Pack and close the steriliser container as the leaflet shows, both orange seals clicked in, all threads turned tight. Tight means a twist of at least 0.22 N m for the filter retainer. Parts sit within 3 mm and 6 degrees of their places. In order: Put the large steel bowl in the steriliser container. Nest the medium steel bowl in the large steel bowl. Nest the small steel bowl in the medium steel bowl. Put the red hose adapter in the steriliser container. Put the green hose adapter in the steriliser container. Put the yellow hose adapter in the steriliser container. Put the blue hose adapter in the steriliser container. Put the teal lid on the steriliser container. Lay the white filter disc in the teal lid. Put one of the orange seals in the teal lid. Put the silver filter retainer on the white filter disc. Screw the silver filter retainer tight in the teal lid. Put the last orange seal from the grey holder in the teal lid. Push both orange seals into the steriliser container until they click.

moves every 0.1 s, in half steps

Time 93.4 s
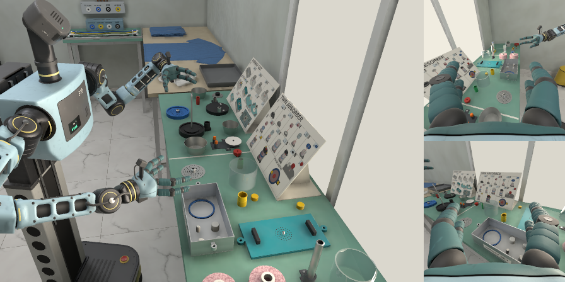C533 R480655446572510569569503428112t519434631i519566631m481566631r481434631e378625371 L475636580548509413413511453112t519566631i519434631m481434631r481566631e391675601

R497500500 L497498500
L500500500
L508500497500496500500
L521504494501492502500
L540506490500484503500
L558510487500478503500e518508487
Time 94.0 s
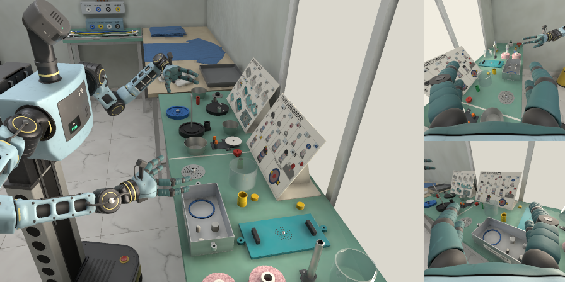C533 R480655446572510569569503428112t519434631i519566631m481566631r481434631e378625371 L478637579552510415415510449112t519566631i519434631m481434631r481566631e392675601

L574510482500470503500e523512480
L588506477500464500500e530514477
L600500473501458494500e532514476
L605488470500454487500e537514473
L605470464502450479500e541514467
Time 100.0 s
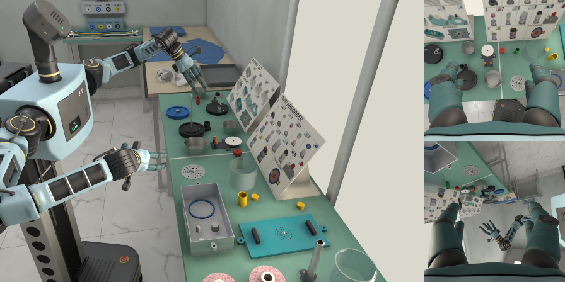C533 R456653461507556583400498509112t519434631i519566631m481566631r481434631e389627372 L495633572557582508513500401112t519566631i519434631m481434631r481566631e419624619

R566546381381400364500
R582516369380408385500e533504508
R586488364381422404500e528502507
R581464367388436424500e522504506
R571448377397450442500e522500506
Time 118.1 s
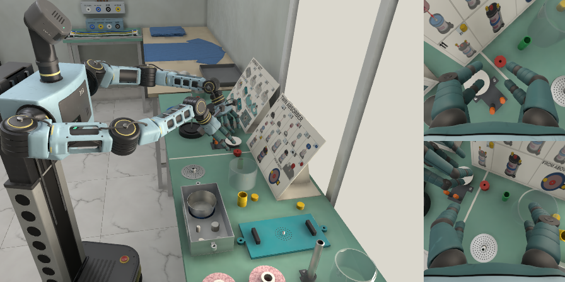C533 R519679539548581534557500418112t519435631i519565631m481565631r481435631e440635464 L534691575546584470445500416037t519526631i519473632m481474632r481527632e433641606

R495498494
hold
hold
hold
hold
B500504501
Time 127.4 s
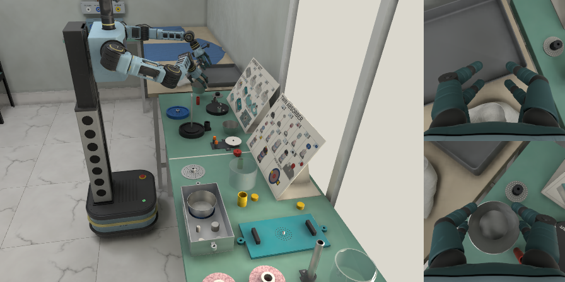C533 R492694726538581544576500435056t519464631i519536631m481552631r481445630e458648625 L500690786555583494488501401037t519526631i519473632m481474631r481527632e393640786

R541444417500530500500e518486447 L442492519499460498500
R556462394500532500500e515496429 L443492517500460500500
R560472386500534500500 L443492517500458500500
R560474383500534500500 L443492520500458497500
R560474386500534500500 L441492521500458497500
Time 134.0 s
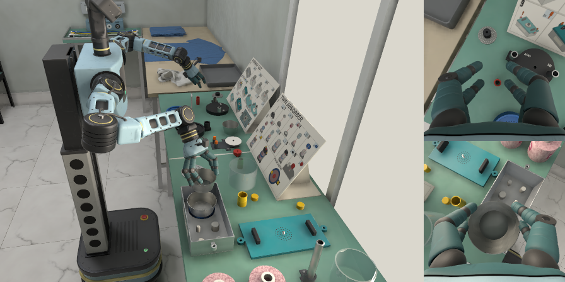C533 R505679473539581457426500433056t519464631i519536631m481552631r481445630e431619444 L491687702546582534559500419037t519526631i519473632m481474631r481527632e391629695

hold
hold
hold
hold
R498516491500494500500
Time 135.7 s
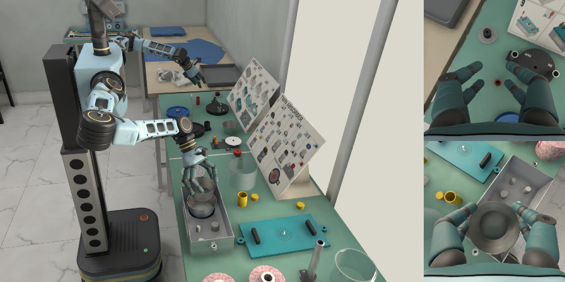C533 R505688471542581459431500428056t519464631i519536631m481552631r481445630e429618444 L491687702546582534559500419037t519526631i519473632m481474631r481527632e391629695

R496568501
R497570502
R498560501
R497544500
hold
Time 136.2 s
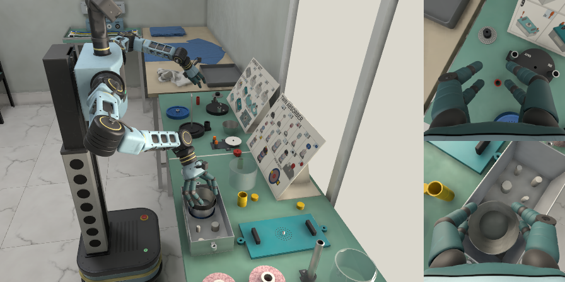C533 R505701472542581459431500428056t519464631i519536631m481552631r481445630e433622445 L491687702546582534559500419037t519526631i519473632m481474631r481527632e391629695

R496508501
hold
hold
hold
Rm500508500r500494500
Rm500508501r500493501
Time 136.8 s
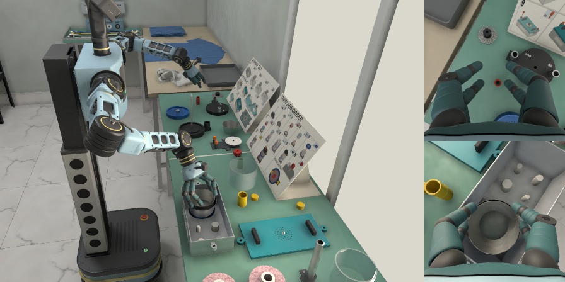C533 R505702472542581459431500427056t519464631i519536631m481553631r481445630e434623445 L491687702546582534559500419037t519526631i519473632m481474632r481527632e391629695

hold
Rm500508500r500495500
R499500498m500504500r500498500
Rr500500501
Rm500499500r500501500
hold
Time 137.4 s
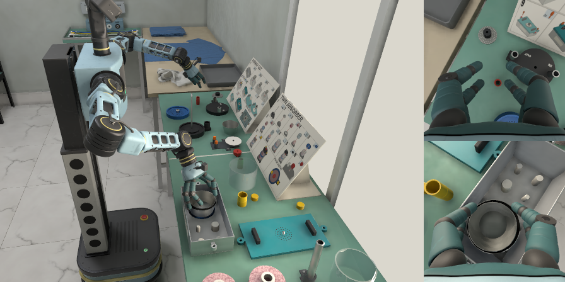C533 R505702472542581460431500427056t519464631i519536631m481562631r481438631e434623445 L491687702546582534559500419037t519526631i519473632m481474631r481527632e391629695

hold
R497476500
R497454500
R499440498
R497444500
R500462500
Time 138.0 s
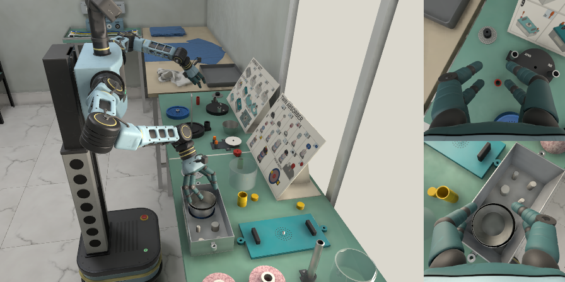C533 R505693472543581460431500427056t519464631i519536631m481561631r481439631e431619444 L491687702546582534559500419037t519526631i519473632m481474631r481527632e391629695

hold
hold
hold
hold
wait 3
R503498528500492500500t500486500i500514500m500489500r500511500
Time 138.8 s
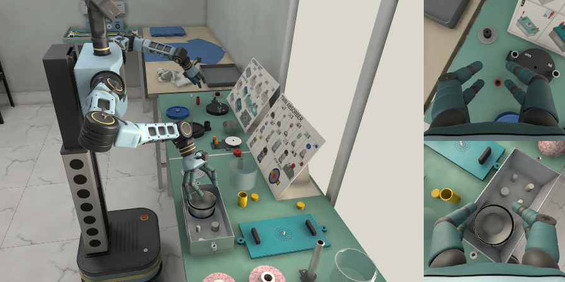C533 R505691472542581460431500428056t519464631i519536631m481561631r481439631e430619444 L491687702546582534559500419037t519526631i519473632m481474631r481527632e391629695

R510498557500482500500t500477500i500523500m500498500r500502500
R516496592502472499500
R522496613502468499500
R526494628502464499500
R525494631499464498500
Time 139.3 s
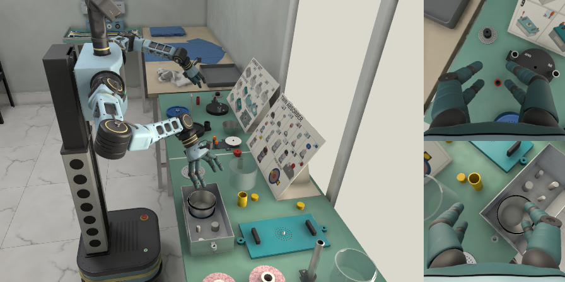C533 R509691491549581469446500416100t519442631i519558631m481559631r481441631e440628447 L491687702546582534559500419037t519526631i519473632m481474631r481527632e391629695

R525494631499462498500e576562545
R525496631502462499500e575552551
R525496631502462499500
R525494631502462499500
R527494630502464499500
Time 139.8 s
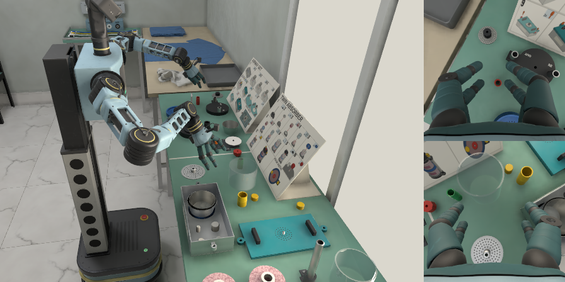C533 R515690521557581484472500404101t519441631i519558631m481559631r481441631e457640459 L491687702546582534559500419037t519526631i519473632m481474631r481527632e391629695

R527494630502464499500
R527494630502462499500
R527496630502462499500
R526496628502462499500
R526496628502462499500
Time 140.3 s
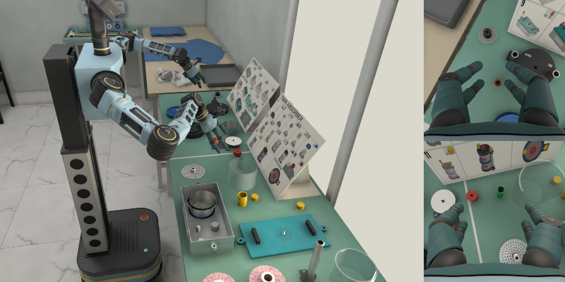C533 R522689551559581500500500400101t519441631i519559631m481559631r481441631e470647477 L491687703546582534559500419037t519526631i519473632m481474631r481527632e391629695

R527494630502462499500
R527494630502462499500
R527494630503462498500
R527494627503462498500
R527494627503462498500
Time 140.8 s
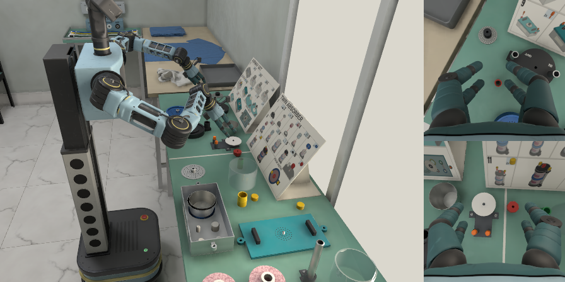C533 R528688581557581517529500404101t519441631i519559631m481559631r481441631e478648497 L491687703546582534559500419037t519526631i519473632m481474631r481527632e391629695

R527494627502464499500
R527496627502464499500
R528496628502462499500
R529502623503460498500
R526512612504460499500
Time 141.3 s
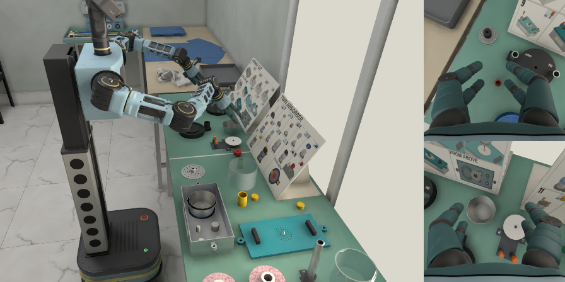C533 R534687610550581532555499416101t519441631i519559631m481559631r481441631e481645520 L491687703546582534559500419037t519526631i519473632m481474631r481527632e391629695

R520532580503466498500
R511546544503474498500
R504538515503484498500
R502520499
hold
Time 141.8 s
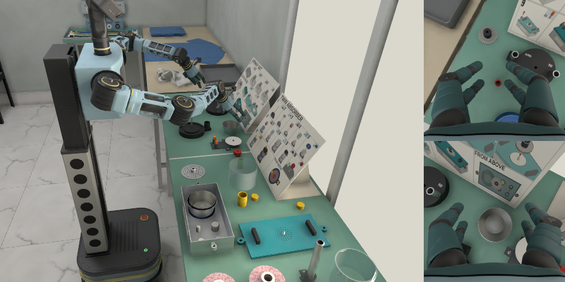C533 R537694622544580542569500428101t519441631i519559631m481559631r481441631e478645530 L491687703546582533559500419037t519526631i519473632m481474631r481527632e391629695

hold
hold
hold
hold
hold
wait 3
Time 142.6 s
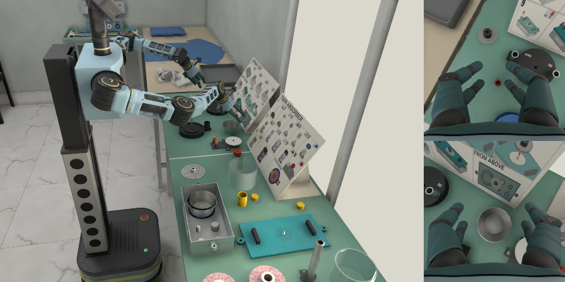C533 R537694622544580542569500428101t519441631i519559631m481559631r481441631e478646530 L491687703546582533559500419037t519526631i519473632m481474631r481527632e390629695

R498498497
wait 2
R496524498
R496548498
R496560498
R498552497500500500500
R498534497
